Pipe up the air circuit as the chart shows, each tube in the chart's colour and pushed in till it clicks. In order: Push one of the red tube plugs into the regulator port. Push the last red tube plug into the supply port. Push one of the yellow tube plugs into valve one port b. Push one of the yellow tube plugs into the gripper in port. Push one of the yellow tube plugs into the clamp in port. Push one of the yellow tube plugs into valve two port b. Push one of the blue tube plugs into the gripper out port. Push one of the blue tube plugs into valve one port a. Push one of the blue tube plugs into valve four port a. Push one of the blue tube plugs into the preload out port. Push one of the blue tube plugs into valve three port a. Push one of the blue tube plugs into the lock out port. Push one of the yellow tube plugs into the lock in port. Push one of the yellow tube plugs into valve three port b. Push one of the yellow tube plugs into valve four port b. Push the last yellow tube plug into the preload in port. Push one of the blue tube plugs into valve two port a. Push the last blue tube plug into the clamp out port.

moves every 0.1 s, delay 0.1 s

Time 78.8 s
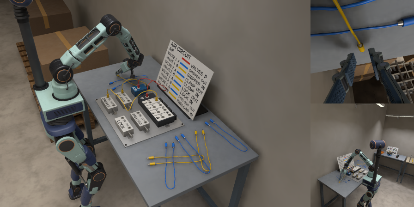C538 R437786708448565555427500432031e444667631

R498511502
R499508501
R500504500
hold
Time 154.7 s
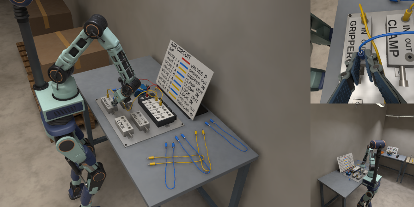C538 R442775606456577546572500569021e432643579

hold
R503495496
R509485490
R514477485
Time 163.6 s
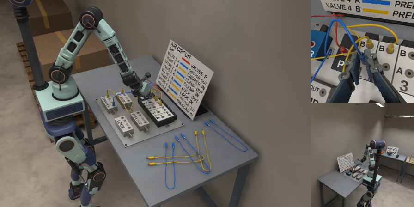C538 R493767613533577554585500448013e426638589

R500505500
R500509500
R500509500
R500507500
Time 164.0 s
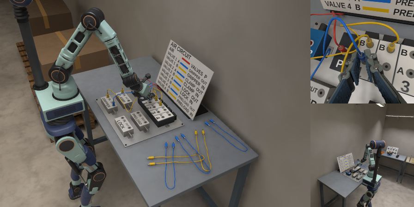C538 R493770613533577554585500448013e428639589

R500507500
R500507500
R500507500
R499508500
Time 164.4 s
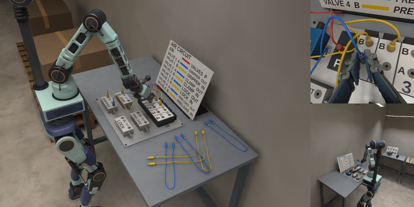C538 R493772613533577554585500448013e430641588

R499509499
R499508499
R499509499
R499510499
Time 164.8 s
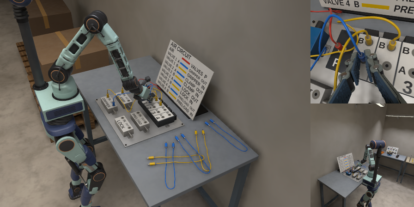C538 R493773613534576555585500448013e431642588

R499510499
R499508499
R499508500
R500508501
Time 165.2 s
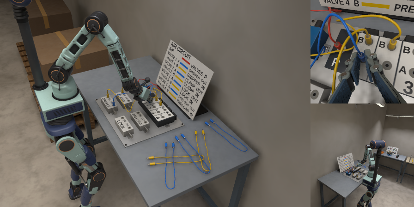C538 R493774613534576555585500448013e432642587

hold
R500507501
R500505501
R500502501
R500500501
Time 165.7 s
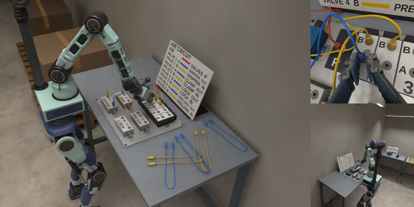C538 R493774613534577554585500448013e432642588

hold
R499499500
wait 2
R499499500500500500510
hold
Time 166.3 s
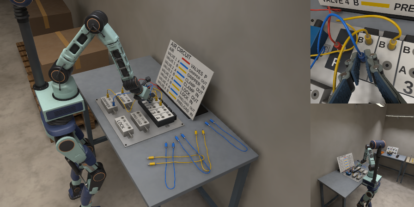C538 R493774613533577554585500448013e431642588

hold
hold
R499497497
R496490492
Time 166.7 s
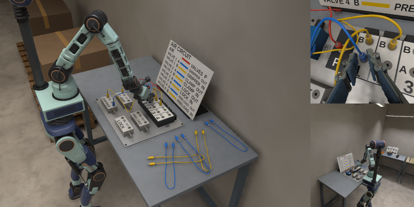C538 R493773613533577554585500448023e431641588

R492483487499500501500
R490480484497500503500
R490478484493499505500
R490476484489499507500
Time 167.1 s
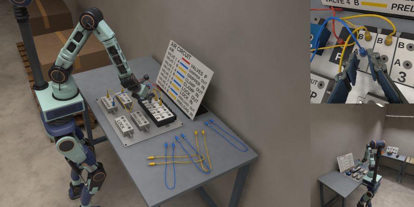C538 R489765607530581550585500448023e422635589

R491471487486500508500
R494465489485500509500
R496461492484499510500
R498460494484500511500
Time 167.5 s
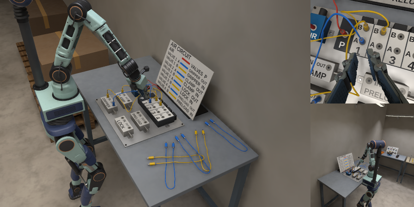C538 R486752602521592534585500448023e407628596

R499470496487500508500
R500486498493500504500
hold
hold
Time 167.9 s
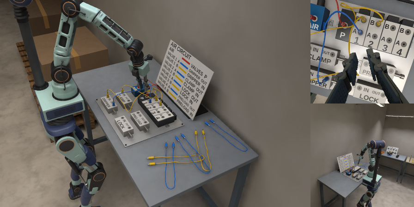C538 R485742601512597520585500448023e404627599

hold
R500490502498510502520
R499481505495521504540
R498482509494529505540
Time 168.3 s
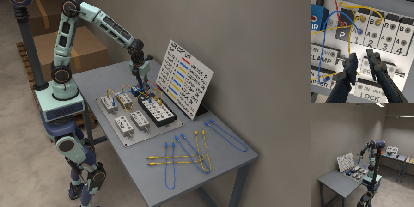C538 R485739601512598517580501440030e401626599

R498491512494533507540
R499497512495535508540
R498500512495536509540
R497501513496536510540
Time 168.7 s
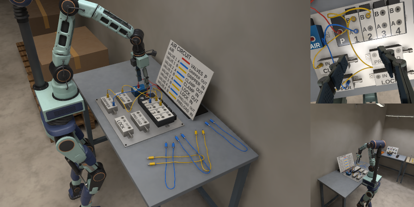C538 R485736606507600504542500409084e402627605

R498501513498536510529e517509521
R498502512500535510500
R497503512501535510500
R497504513502535509500
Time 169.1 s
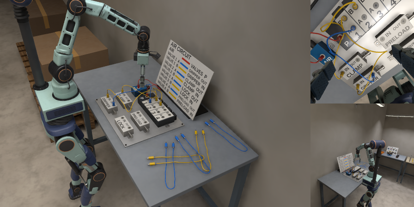C538 R483736612491600502482500402120e409631612

R498504515503536509500
R498504516504535509500
R498505516505532508500
R499503510503519504500
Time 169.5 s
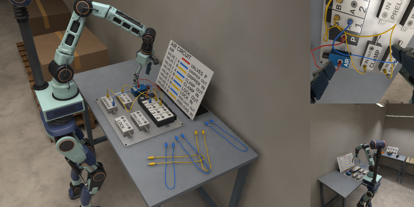C538 R482738618483598513440500420120e415634616

R499501503
hold
R500500500
hold
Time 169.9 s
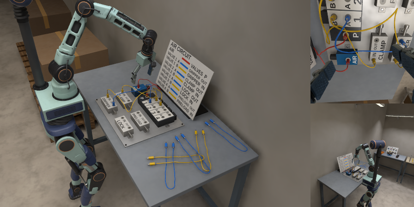C538 R482739620482597516432500427120e415634616

B500499500
B500496500
B500492500
B500489500
B500487500
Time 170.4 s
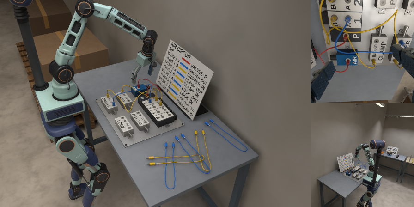C538 R483739618482597516432500427120e416634613

B500485500
B500482500
B500479500
B500476501
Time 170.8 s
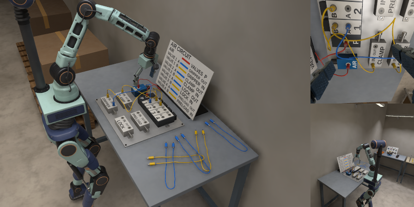C538 R487739611482597516432500427120e420634606

B500474501
B500472500
B500470500
B500468500
